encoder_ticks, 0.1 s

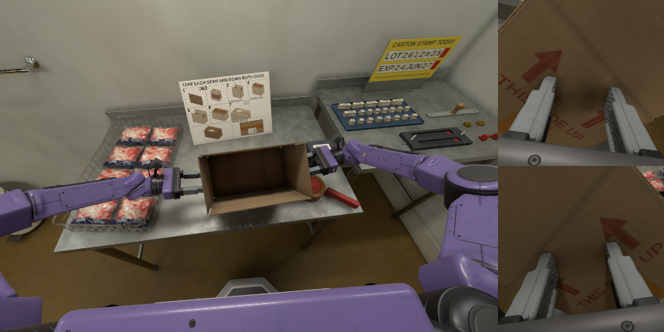R joints 84 52 57 70 34 -92 84, 510 -213 172, -12 97 -18, 99 12 -2, 51. L joints 93 59 48 99 35 -54 60, 471 131 173, 11 -98 -18, -99 -12 2, 50. Torso joints 825. Base. Head -4 54. Camera 123 -5 732, 59 -4 -81, -7 -100 0
3007,2640,2695,2843,2440,998,3000,51,3103,2719,2589,3180,2452,1429,2730,50,825,0,0,2048,2003,2663

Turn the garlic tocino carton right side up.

3019,2573,2644,2772,2487,923,3284,50,3135,2636,2530,3110,2488,1342,3025,50,825,0,0,2048,2004,2663
